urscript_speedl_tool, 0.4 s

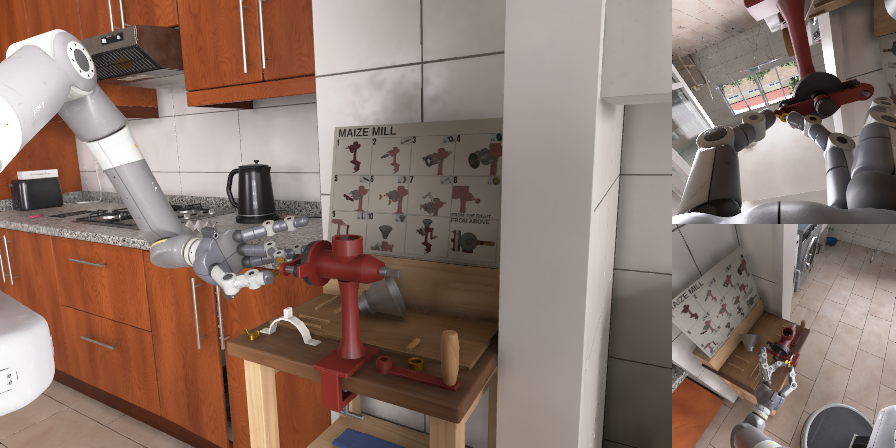R -124 224 819, 83 6 -56, 54 -36 76, 14, tips 0 -23 174, 30 116 165, 0 14 175, -30 119 162. Base. Camera 389, -1 18 98, 100 4 0

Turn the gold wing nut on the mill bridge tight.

speedl(in_tool([-0.009, 0.006, 0.005, -0.05, -0.11, -0.59]), a=5)
rq_move(201)
set_thumb([0.000, -0.014, 0.006])
set_index([0.000, 0.012, -0.010])
set_middle([0.000, 0.029, 0.009])
set_ring([0.000, 0.009, -0.007])
set_base([0.000, 0.000, 0.000])
